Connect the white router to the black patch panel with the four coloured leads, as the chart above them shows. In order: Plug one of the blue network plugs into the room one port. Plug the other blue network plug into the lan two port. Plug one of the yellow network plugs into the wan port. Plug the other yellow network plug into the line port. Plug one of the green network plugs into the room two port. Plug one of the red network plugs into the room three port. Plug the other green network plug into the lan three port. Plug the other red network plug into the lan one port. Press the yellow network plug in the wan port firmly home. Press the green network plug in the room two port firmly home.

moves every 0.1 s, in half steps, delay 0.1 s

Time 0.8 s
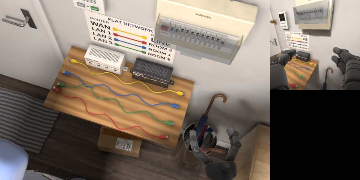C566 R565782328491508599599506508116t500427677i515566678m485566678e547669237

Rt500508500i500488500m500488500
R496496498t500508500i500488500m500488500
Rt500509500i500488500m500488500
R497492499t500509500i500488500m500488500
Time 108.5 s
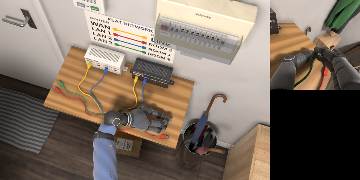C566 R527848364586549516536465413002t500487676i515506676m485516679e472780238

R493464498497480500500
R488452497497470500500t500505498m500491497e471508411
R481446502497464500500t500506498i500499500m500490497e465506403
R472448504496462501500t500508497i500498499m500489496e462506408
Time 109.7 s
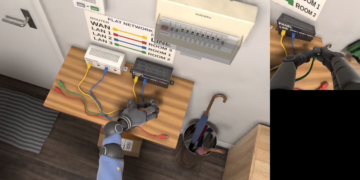C566 R511833377557553563582458460000t500488676i515502675m485516679e467774209

R491524547494460502500e539464531
R497528548495464504500e539468541
R502532552497468502500e535474551
R505534552497480500500e522496558
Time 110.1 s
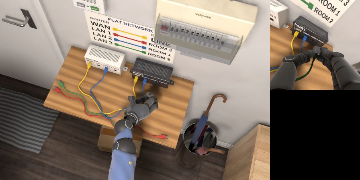C566 R509839388538556574590458486000t500488676i515502675m485516679e474768215

R507532548498492501500e508516557
R505524536e501520544
R504514522e500512530
R500504510
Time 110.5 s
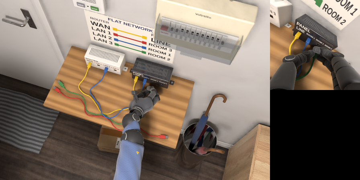C566 R511847399531557576591458495000t500488676i515502675m485516679e476769227

R500498503t500506497i500502500m500488495
Rt500503499i500504502m500490497
Rm500490496
hold
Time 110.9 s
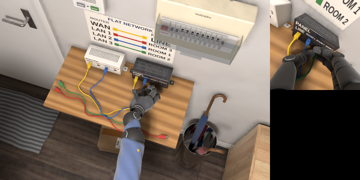C566 R511848400531557576591458495000t500487676i515504675m485516679e477770227

hold
hold
hold
R499498498
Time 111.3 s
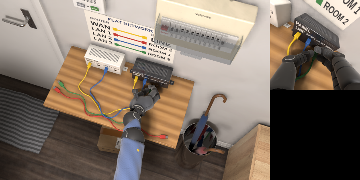C566 R511848401531557576591458495002t500486677i515506677m485515678e477770227

hold
hold
hold
R503496508504496502500
R509496515508494504500
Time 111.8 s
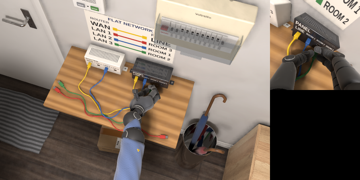C566 R511848401531557576591458495002t500486677i515506677m485515678e476770228

R508498517
R503496513
R500494510
R502496506m500492497
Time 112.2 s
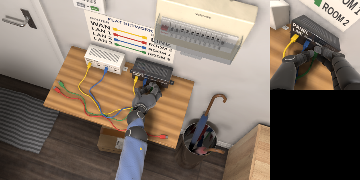C566 R513848404527555579592460496002t500486677i515506677m485515678e476771230

R503496508
R502494509
hold
Rt500507497i500500499m500491497
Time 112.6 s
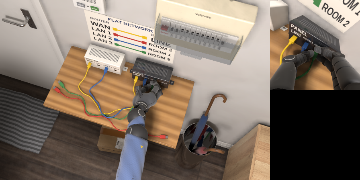C566 R513848406528555579592460496002t500486677i515506677m485515678e476772232

Rt500508497i500499499m500490497
Rt500510496i500498499m500489496
Rt500511495i500497498m500488495
Rt500512495i500496499m500487495
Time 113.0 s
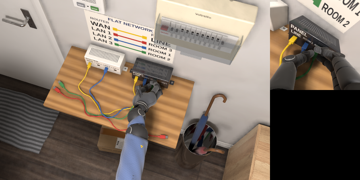C566 R513848406528555579592460496001t500486677i515505676m485515678e476772232

Ri500497499m500486495
Rm500486494
hold
Rt500514493i500497498m500483493
Rt500523488i500490494m500477489
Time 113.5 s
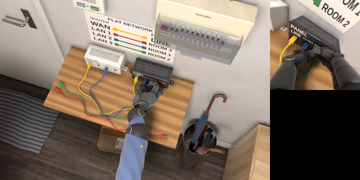C566 R513848407528555579592460496000t500487676i515502675m485515678e476772232

R498496501t500525487i500488494m500475489
R500496503m500474488
R501498504503500500500
R502500509510500497500
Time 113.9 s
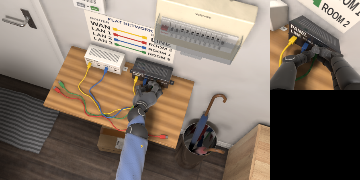C566 R514848407528555579592460496000t500488676i515499673m485515678e476772232

R503500513515500493500e481528505
R504500515519500492500e478532504
R505500514522500493500
R505500514522500493500t500526486m500476490
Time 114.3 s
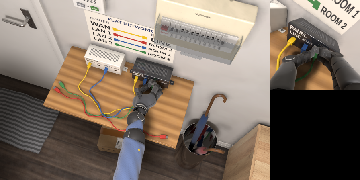C566 R514849408529545584590457491000t500488676i515498673m485515678e473776231

R505500516522500493500
R505500516516500495500
hold
R498496494
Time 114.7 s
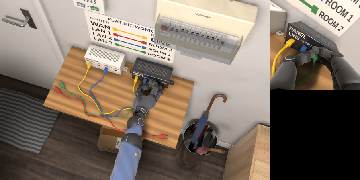C566 R514849410530534589589456487000t500489675i515498673m485516679e467784231

R493496485
R493496485
Ri500491495m500473488
R493496488
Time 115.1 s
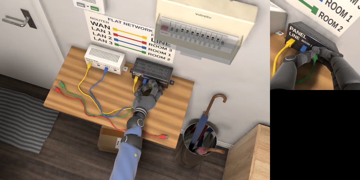C566 R514849409531533589589456486000t500490675i515499673m485517679e467784230

hold
Rm500473488
R497498492t500517491i500497498m500479491
R498498494t500503498i500509503m500491496
